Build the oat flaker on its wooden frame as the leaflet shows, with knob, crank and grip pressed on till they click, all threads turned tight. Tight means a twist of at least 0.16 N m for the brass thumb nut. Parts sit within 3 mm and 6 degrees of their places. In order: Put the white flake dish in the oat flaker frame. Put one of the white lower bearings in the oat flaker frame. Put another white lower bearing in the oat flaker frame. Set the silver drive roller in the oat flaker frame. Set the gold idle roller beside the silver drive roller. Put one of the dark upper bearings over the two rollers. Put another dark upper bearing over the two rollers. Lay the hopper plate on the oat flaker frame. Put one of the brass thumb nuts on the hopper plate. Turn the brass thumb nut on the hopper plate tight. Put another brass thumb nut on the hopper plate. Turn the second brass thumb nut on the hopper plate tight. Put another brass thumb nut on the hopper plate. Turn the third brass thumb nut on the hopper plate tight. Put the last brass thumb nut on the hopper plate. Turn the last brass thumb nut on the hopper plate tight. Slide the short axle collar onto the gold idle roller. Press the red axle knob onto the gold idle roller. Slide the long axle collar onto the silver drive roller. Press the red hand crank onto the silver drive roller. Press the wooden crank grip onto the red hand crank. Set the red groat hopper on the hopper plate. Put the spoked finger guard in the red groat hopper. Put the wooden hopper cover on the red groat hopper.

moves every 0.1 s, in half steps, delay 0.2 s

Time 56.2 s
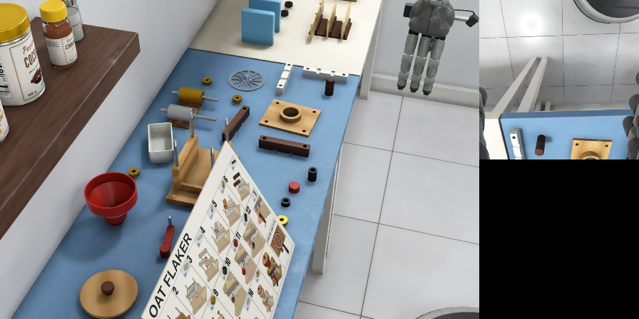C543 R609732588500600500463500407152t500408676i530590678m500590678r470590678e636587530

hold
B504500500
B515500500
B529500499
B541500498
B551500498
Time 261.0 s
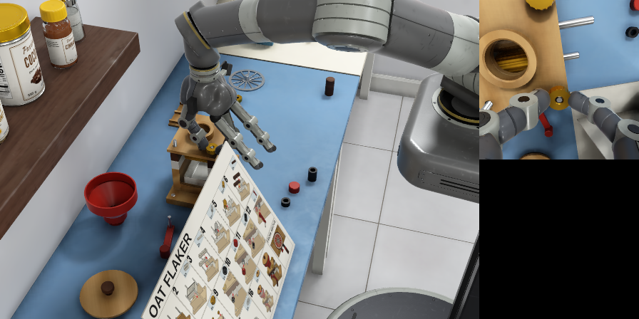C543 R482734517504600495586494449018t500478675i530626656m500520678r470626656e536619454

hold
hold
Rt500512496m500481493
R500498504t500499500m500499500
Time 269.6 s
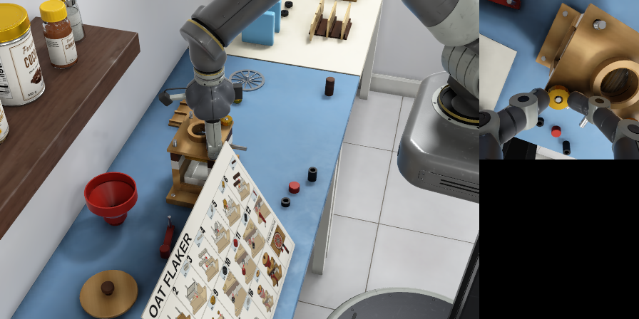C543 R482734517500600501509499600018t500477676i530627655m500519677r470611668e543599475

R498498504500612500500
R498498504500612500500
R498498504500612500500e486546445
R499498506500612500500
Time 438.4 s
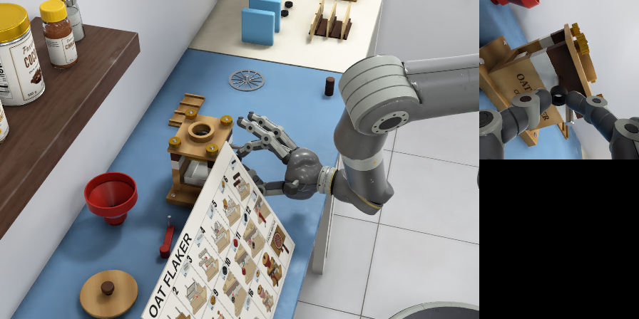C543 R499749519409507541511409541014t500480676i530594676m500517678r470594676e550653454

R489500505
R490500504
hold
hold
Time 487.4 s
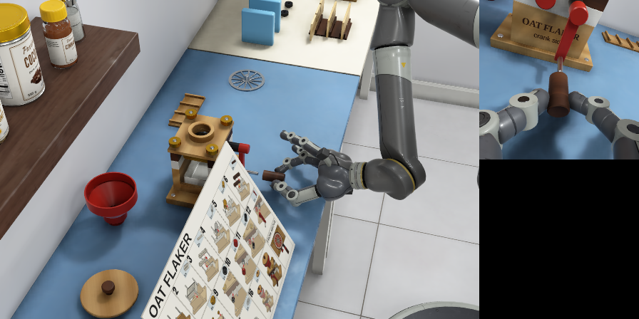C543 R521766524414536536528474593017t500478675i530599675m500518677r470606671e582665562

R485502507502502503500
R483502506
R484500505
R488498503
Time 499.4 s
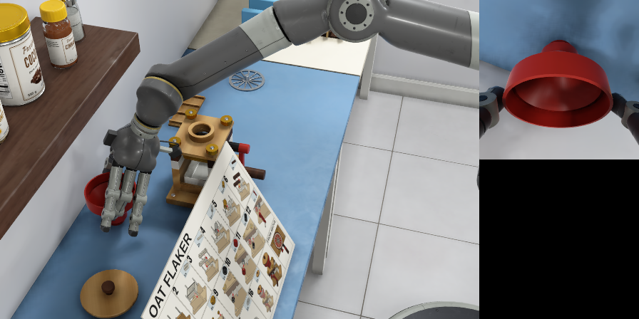C543 R428753502454588489523500403108t500432676i530622660m500563678r470624657e549650510

Ri500492506m500470498r500492506
Rt500521500i500492506m500469497r500492506
Ri500494504r500492506
Ri500498501r500492505
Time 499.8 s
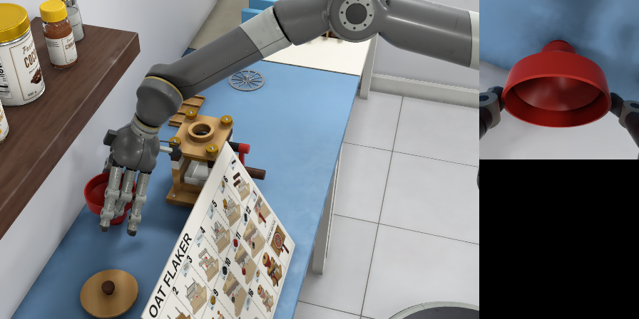C543 R428753502454588489523500403105t500432676i530611668m500561678r470615665e549650510

Rr500492505
Ri500503498r500492505
Rr500492505
hold
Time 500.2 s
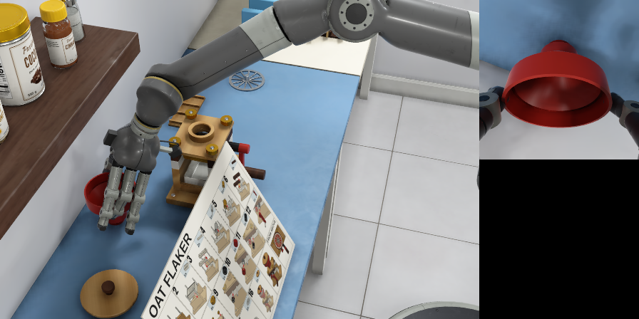C543 R428753502454588489523500403105t500433676i530604673m500561678r470605671e549650510

hold
R500478500501502497500
R501454502501506497500
R508438512497520495500
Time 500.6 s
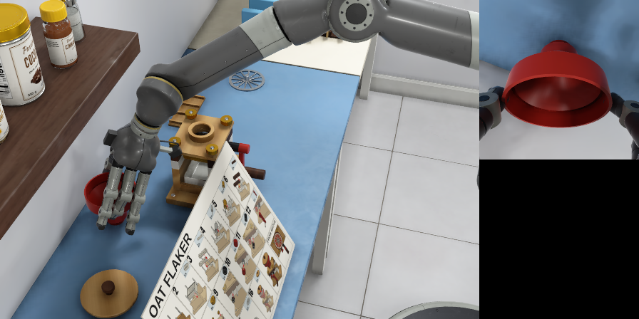C543 R428752502455588490522500403105t500433676i530605672m500561678r470599675e549649509

R518436524496534490500
R529436541495544489500
R538438556495550489500
R544436562498554489500
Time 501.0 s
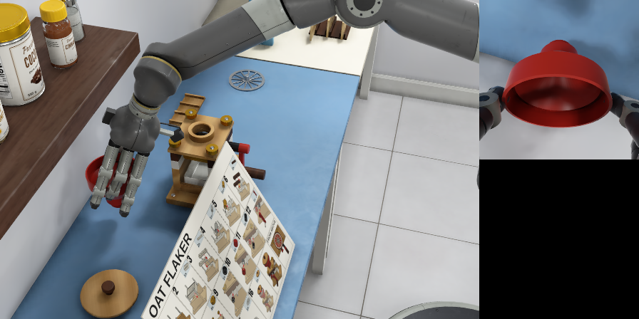C543 R433737509458591499494496400105t500433676i530605672m500561678r470599675e552637506

R546434561500556493500
R547432555504558495500
R550430551508560497500
R553432547509562499500
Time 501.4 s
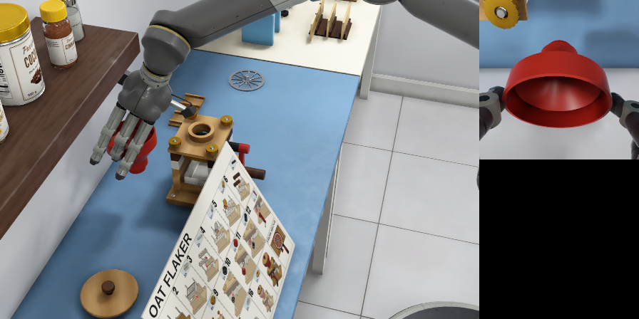C543 R442725521464592513458497409105t500433676i530606672m500561678r470599675e557623501

R561436539508564502500
R570448529508562502500
R580462518508560502500
R585482507507556500500
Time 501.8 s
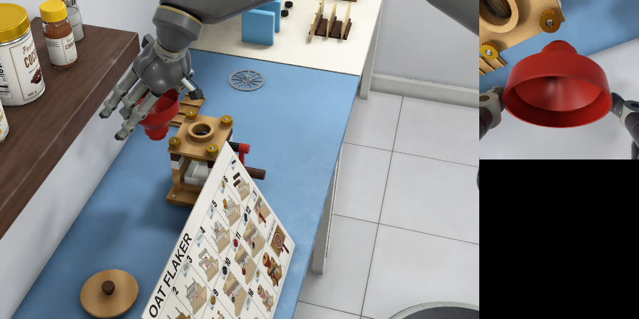C543 R455711530473591533421499438105t500433676i530606672m500561678r470599675e563611489

R584496501507550500500
R567506500506540498500
R547508499504526500500
R522506498502512499500
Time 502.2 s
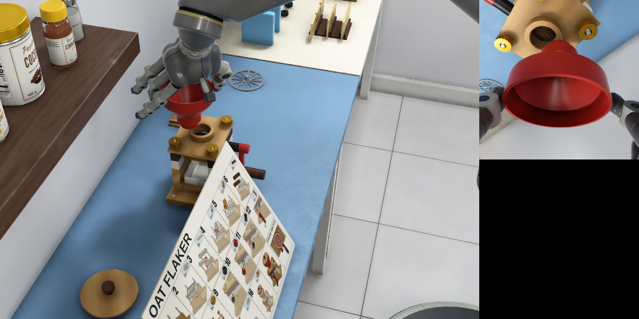C543 R473709531486589544404499472105t500433676i530606672m500561678r470599675e568605479

R508502497501504497500
hold
hold
R498510501502500499500
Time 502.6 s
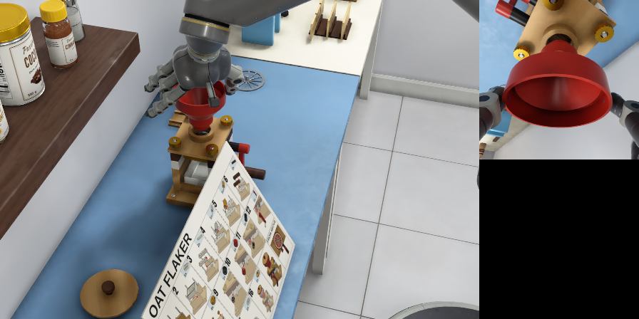C543 R475710531489588546403500477105t500433676i530606672m500561678r470599675e568605477

R498518501
R498520501
R500516500
hold
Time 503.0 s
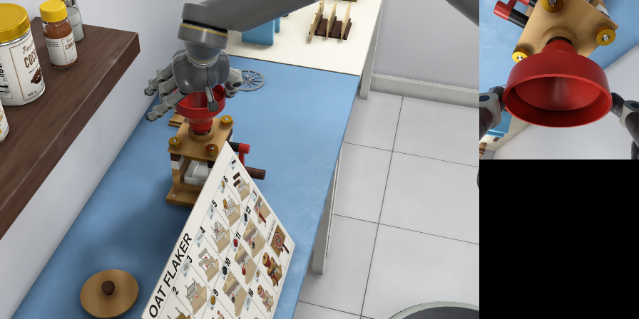C543 R475713531490588546403501477105t500433676i530606672m500561678r470599675e567606477

R502500499501500502500
R500498500
hold
hold
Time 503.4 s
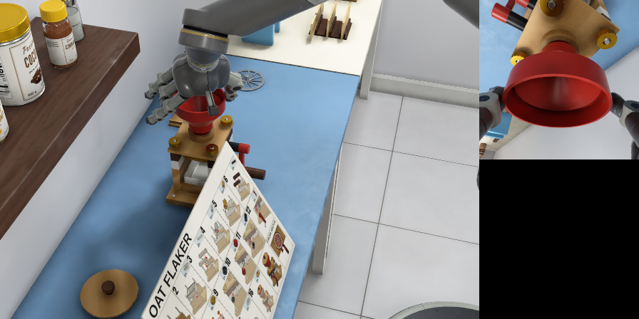C543 R475714531489588547403500477105t500433676i530606672m500561678r470599675e567607476

hold
R502504499
R502510499
R500514500
R500512500
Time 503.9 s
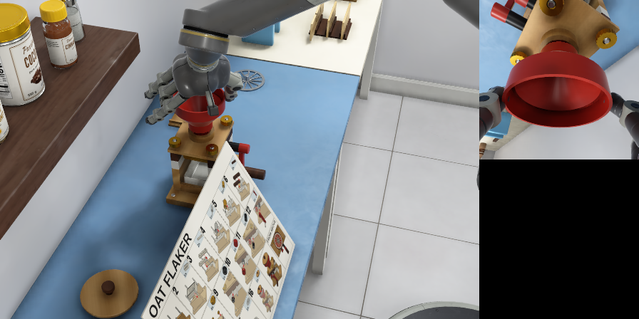C543 R475715531489588547403500477105t500433676i530606672m500561678r470599675e566607476

R501506502
hold
hold
hold
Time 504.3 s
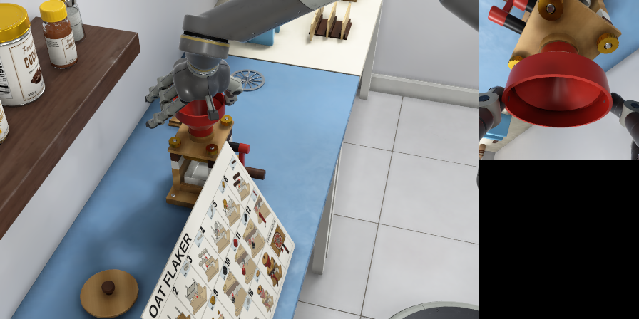C543 R475717531489588547403500477105t500433676i530605672m500561678r470599675e566608476

R500502500t500510501i500501499m500484500
Rt500500501i500501500m500500501
Rt500498500i500501500m500501500
Rt500497500m500502500
Rt500497500m500503500
Rt500492500i500505497m500508500r500507496
Ri500512491m500509500r500514491
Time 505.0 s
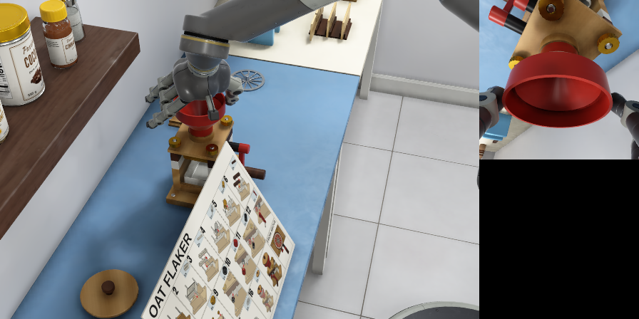C543 R475717531489588547403500477110t500431676i530606672m500564678r470599675e566608476

Rt500496500i500510493r500514491
Ri500509493r500514490
Rt500501500i500509492r500513490
Ri500505495r500510492
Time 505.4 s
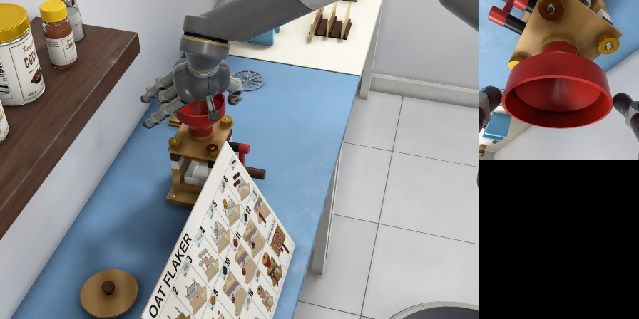C543 R475717531489588547403500477126t500424676i530616665m500573679r470612667e566608476

Ri500509492r500506495
Ri500509492
R500486500r500501499
R500464500i500504496
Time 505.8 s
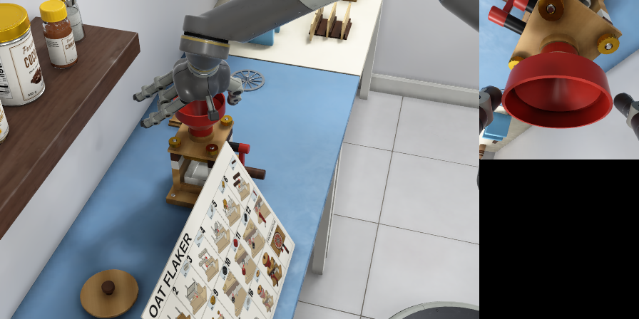C543 R475717531489588547403500477125t500425676i530620661m500573679r470624658e566608476

R502452499
R503454501
R501468502i500504496r500502498
R498486501
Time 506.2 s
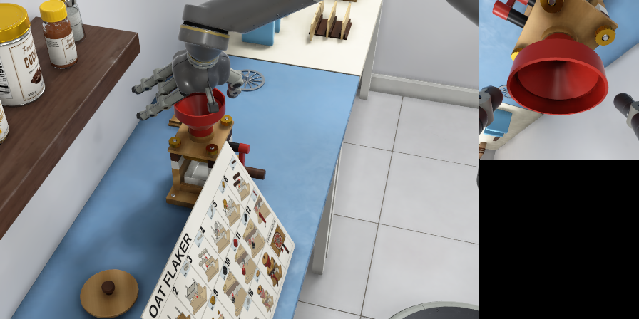C543 R475710531489588547403500477125t500425676i530622659m500573679r470623658e569604477

hold
R500500500i500504496
hold
hold
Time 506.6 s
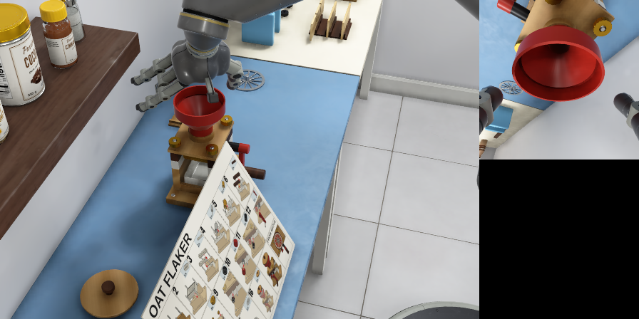C543 R475707531489588547403500477125t500425676i530622659m500573679r470623659e569604477

R503492519497492495500t500504500i500503497m500497499r500502498
R504486543492484488500t500512500m500490499
R505492571490482488500i500503497m500489500
R508504590491486489500t500509500i500503497m500488500
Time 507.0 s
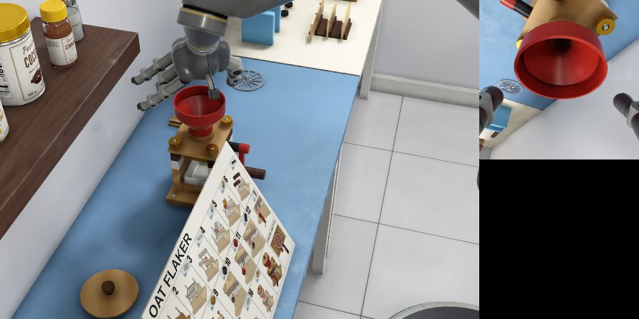C543 R476705535490589544404504471117t500429676i530622660m500569678r470622659e569603481

R511516600492486491500t500505500m500487500
R514522600492484491500t500504500m500488500
R519530600492484491500t500506500m500488500
R524538596491482489500t500508500m500488500
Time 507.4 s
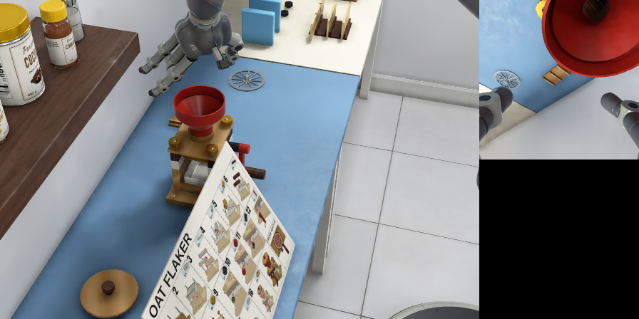C543 R478708556493593537409509460093t500437676i530621661m500554678r470622659e567606496

R528544592490480488500t500509500m500488500
R532548587488478489500t500509500m500488500
R537554583488476489500t500509500m500488500
R542556580488474489500t500511500m500488500
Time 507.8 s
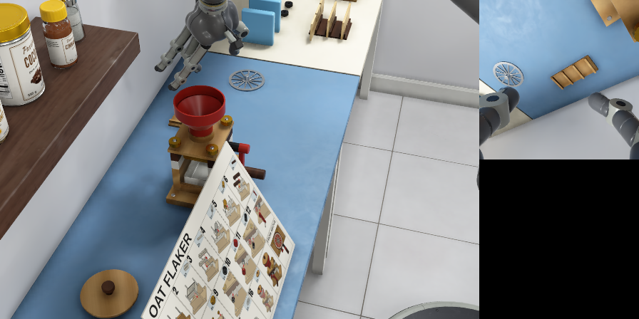C543 R484718576497596529417514445070t500446676i530621661m500540678r470622659e566614513

R544558576486474490500t500512500m500488500
R546556575486472490500t500512500m500495500
R547556574487472491500t500512500m500495500
R549558573487474494500t500512500
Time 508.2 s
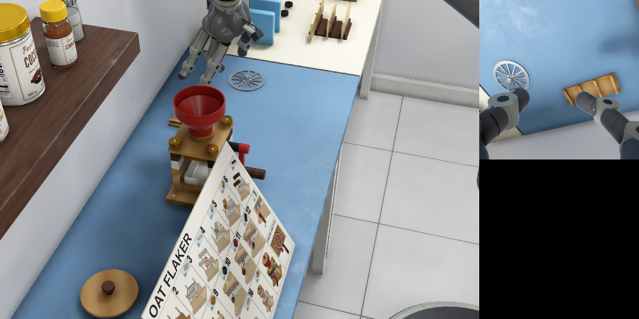C543 R493730593501598519432515428045t500458676i530621661m500526678r470622659e568623529

R551558572488474496500t500512500
R552558571488474496500t500504499i500503497m500493498r500502498
R552558571489474498500t500503500i500504496m500499500
R553558568488474500500t500503499i500504496m500496499
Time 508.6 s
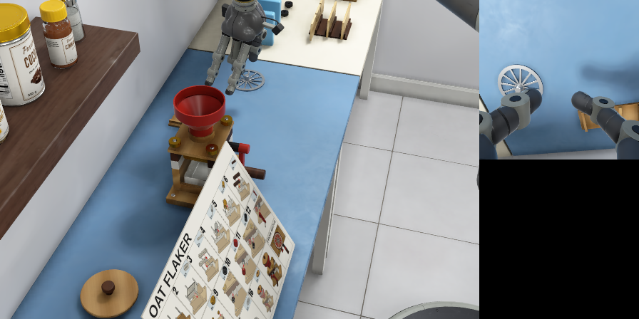C543 R505743609503600509449510415029t500471676i530620661m500523678r470622660e572635544

R554554565489476502500t500509498i500501499m500490497r500500499
R552550562492478503500t500501500i500505496m500501500r500503497
R539540546495482503500t500501501i500503497m500505502r500505496
R527528530497488502500i500505496m500508502r500508493
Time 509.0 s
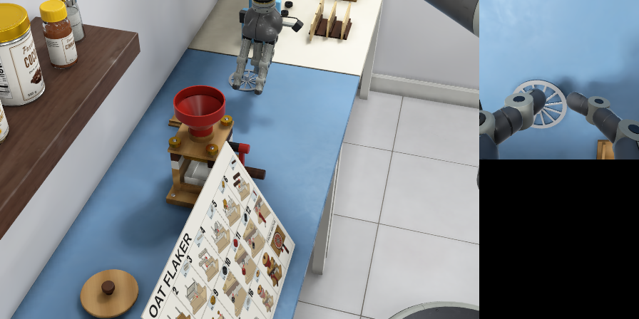C543 R516755623502600502466502406017t500475675i530619662m500516676r470619662e579649556

R514512515498494501500i500505496m500504501r500505496
hold
hold
hold
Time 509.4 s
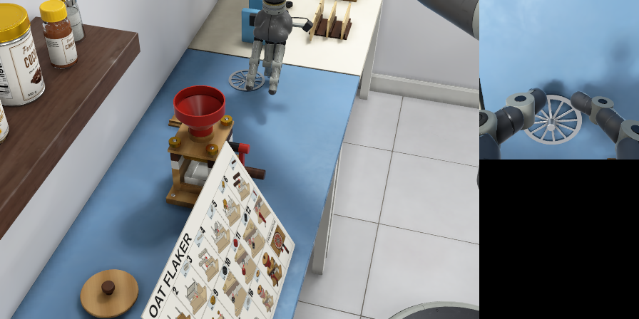C543 R520759627500600500472500404026t500474676i530623658m500523678r470625657e581653559

B501500500
B510500500
B524500500
R496504500500500500500 B537500500
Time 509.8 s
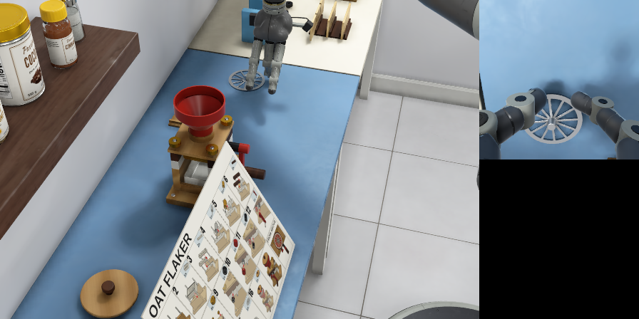C543 R519758628500600500471500404026t500474676i530625657m500523678r470625657e580653560

B542500500
B536500500
B521500500
hold
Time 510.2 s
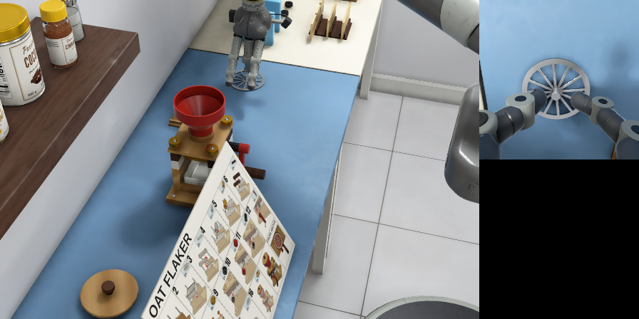C543 R503759634500600500471500404026t500474676i530625657m500523678r470625657e565652566

hold
hold
hold
hold
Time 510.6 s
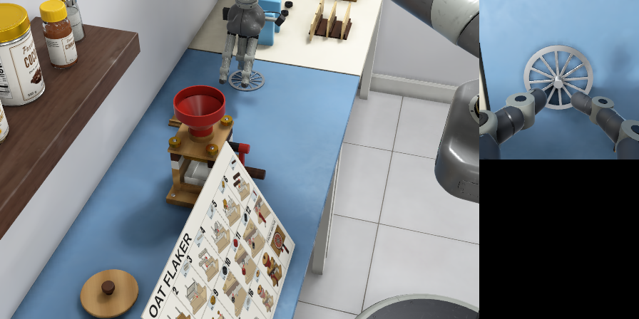C543 R502759634500600500471500404026t500474676i530625657m500523678r470625657e563652567

hold
hold
hold
R500518500
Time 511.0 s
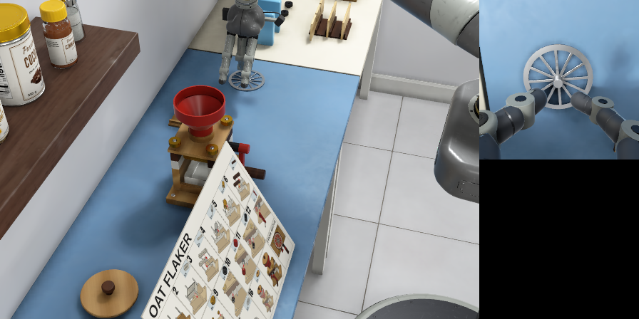C543 R502759634500600500471500404026t500474676i530625657m500523678r470625657e563652567

R500536500
R500540500
R499532503
R500524500
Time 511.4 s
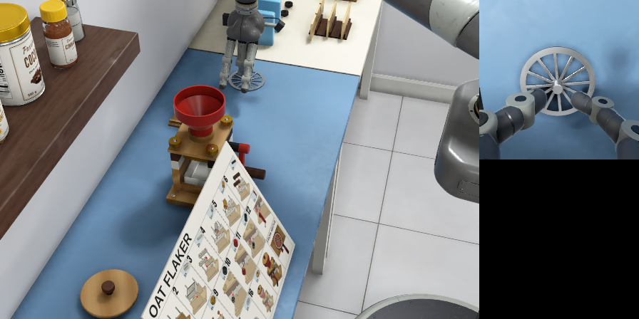C543 R502765634500600500471500404026t500474676i530625657m500523678r470625657e563657567

R500520500
R500512500
hold
hold
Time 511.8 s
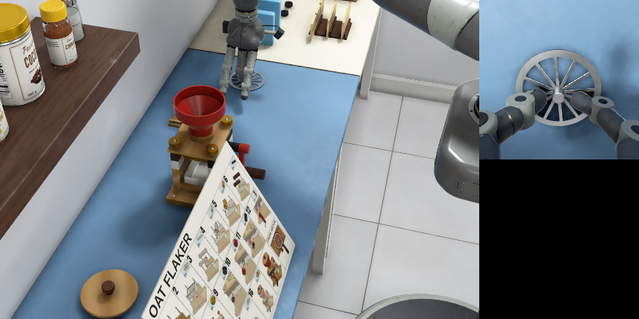C543 R502770635500600500471500404026t500474676i530625657m500523678r470625657e563661567

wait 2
Rt500505500m500495500
hold
Rt500506500m500495500
Rt500505500m500495500
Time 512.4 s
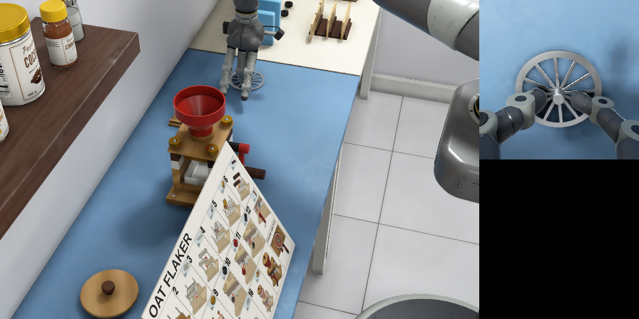C543 R502770635500600500471500404022t500476676i530625657m500521678r470625657e563661567

Rt500505500m500495500
Rt500505500m500495500
Rt500501499m500499499
Rt500504498i500497502m500494497r500497502
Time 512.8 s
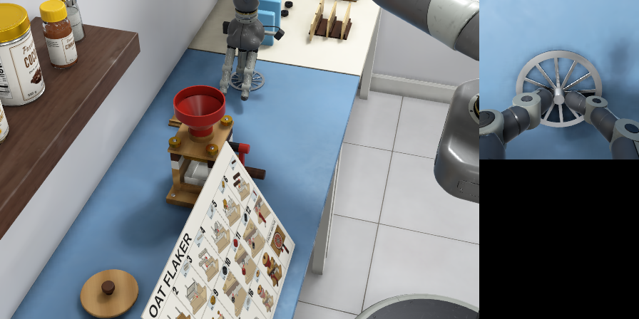C543 R502769635500600500471500404011t500482676i530625657m500516679r470625657e563660567

Rt500506497i500493506m500490496r500493506
Rt500507497i500493506r500493506
Ri500492506r500492506
R500500500i500492506r500492506
Rt500506498i500492506m500490496r500492506
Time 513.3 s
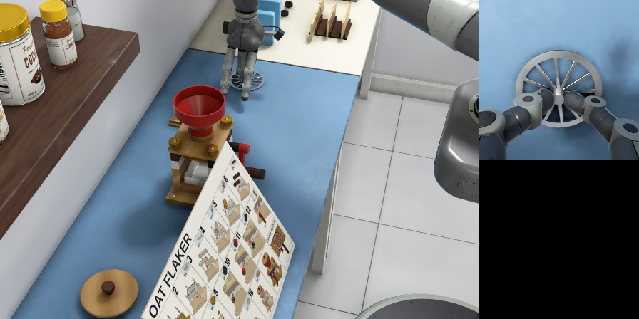C543 R502770635500600500471500404009t500483675i530618662m500515678r470618662e563661567

Ri500492505r500492505
Ri500492505r500492505
Ri500492505r500492505
Ri500492505r500492505
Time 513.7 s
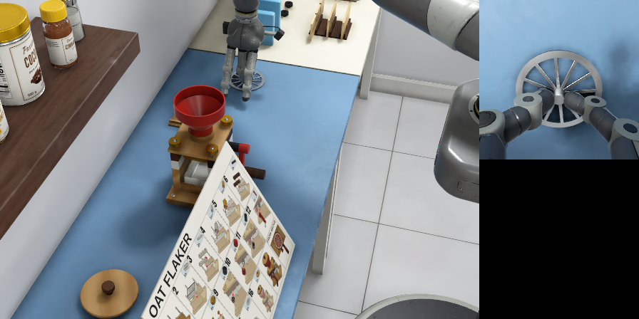C543 R502770635500600500471500404009t500483676i530608669m500515678r470608670e563661567

hold
hold
R500476500500502500500
R499452498500508500500
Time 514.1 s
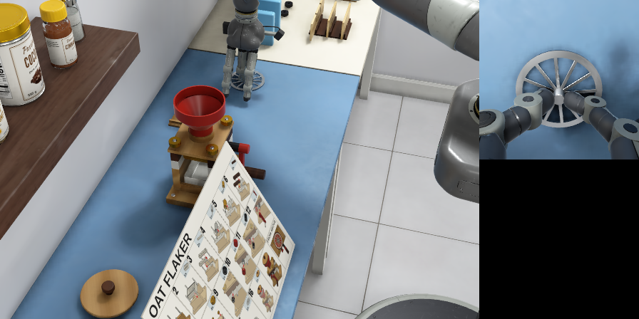C543 R502770635500600500471500404009t500483676i530600675m500515678r470600675e563661567

R495436489500530500500
R491434470499552498500
R480430451498562497500
R473432432497564495500
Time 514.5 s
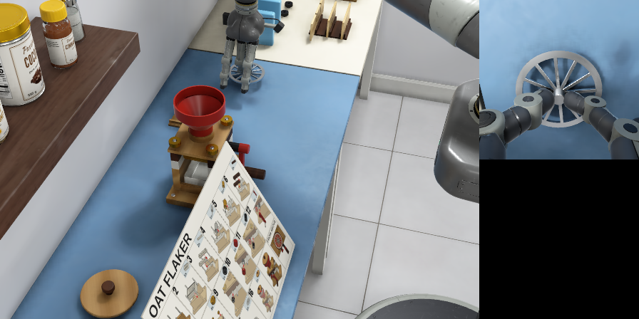C543 R501759633500600500456500410009t500483676i530599675m500515678r470599675e562649565

R472436423497560495500
R471440421498556494500
R473440420498556494500
R473440417500556496500
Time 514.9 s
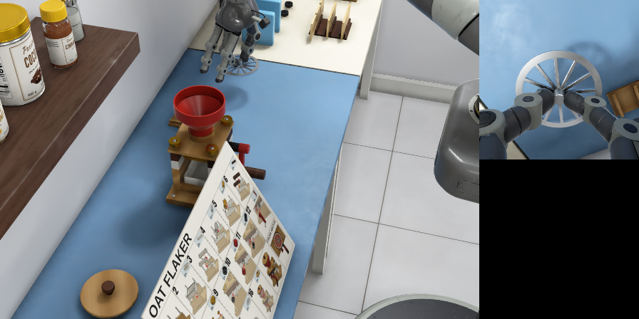C543 R496745618502600498420501440009t500483676i530599675m500515678r470599675e558633555

R473438417500556496500
R476438418500556496500
R476440418501556497500
R476442418501556497500
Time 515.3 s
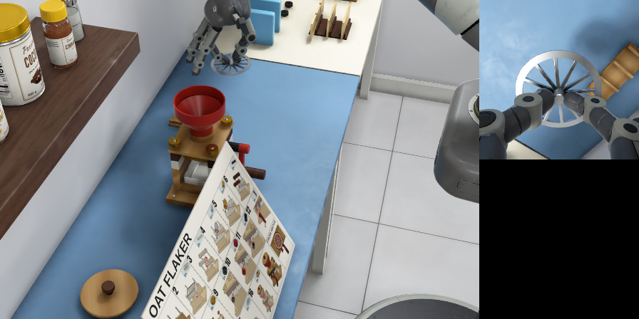C543 R490731600504600497402503479009t500483676i530599675m500515678r470599675e555620542

R479440419499556498500
R481442418500556500500
R481442415500556500500
R480444413500558500500
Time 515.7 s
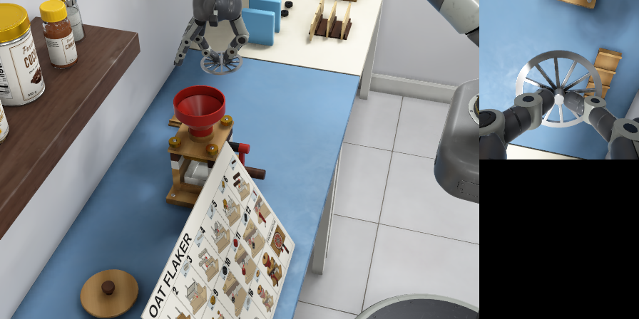C543 R485718582503600496403504522009t500483676i530599675m500515678r470599675e555609528

R482450412502558499500
R481458408501560497500
R481470403502562499500
R480482401502562499500
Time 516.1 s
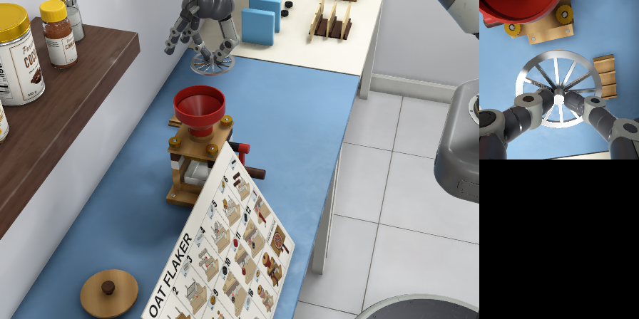C543 R481707563501600497422503562009t500483676i530599675m500515678r470599675e557601513

R482496402502560499500
R485506410504556500500
R488510429504544500500
R493510452501530502500
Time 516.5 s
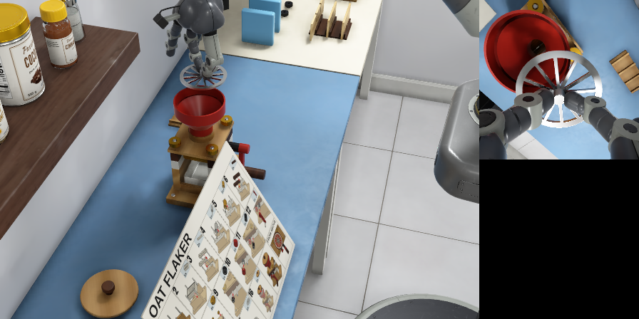C543 R477704541501600498459502591009t500483676i530599675m500515678r470599675e558597499

R496506479500514500500
hold
hold
hold
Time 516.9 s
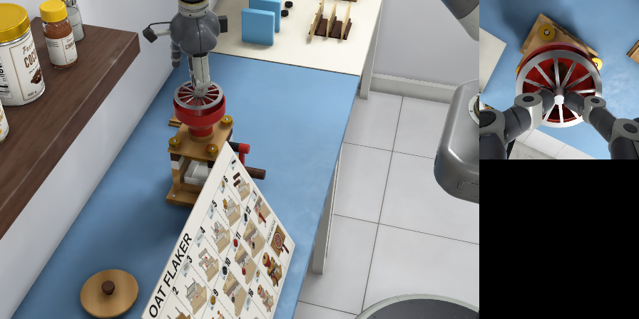C543 R475706532500600500477500597009t500483676i530599675m500515678r470599675e557597495

R503508498501500502500
R504516500
R503516501
R500514500
